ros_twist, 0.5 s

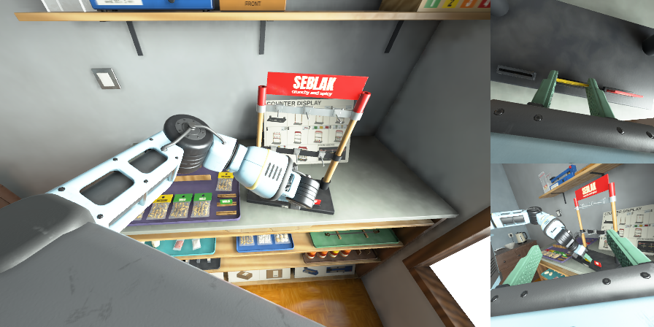R 361 -365 294, 40 90 18, 91 -40 -1, 101. L 548 14 52, 55 10 -83, 18 -98 1, 45. Base. Head 21 42. Camera 111 30 584, 69 26 -67, 35 -94 0

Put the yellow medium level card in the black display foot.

right_twist: {linear: {x: 0.000, y: 0.000, z: 0.000}, angular: {x: 0.00, y: 0.00, z: 0.00}}
right_gripper: {position: 0.101}
left_twist: {linear: {x: -0.001, y: 0.001, z: -0.003}, angular: {x: 0.00, y: 0.00, z: 0.00}}
left_gripper: {position: 0.057}
cmd_vel: {linear: {x: 0.000, y: 0.000}, angular: {z: 0.000}}
head: {pan: 0.00, tilt: 0.00}
